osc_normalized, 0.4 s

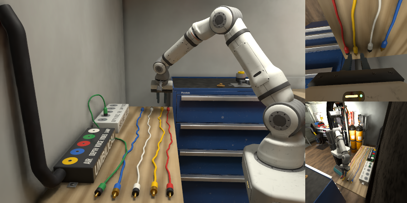R 570 -374 62, 9 -42 -90, 98 19 1, 25. Camera 297 844 379, 25 -94 -25, -97 -26 0

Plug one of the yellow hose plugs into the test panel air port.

[0.001, -0.005, -0.021, -0.025, 0.003, 0.010, 0.54]
